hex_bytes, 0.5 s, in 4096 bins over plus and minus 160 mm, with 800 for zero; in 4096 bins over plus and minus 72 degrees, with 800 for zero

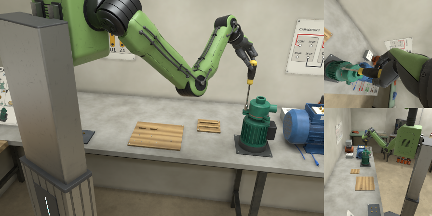R 382 382 1135, 52 78 -34, 44 10 89, 30, tips 15 24 124, 24 69 125, 6 70 125, -10 40 66. Base. Camera 767, 1 46 89, 100 -2 0

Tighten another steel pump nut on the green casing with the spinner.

7F08078068BB9288FBE0F80C8667EB7F67C27F88007DF7FA8008007F2800800800
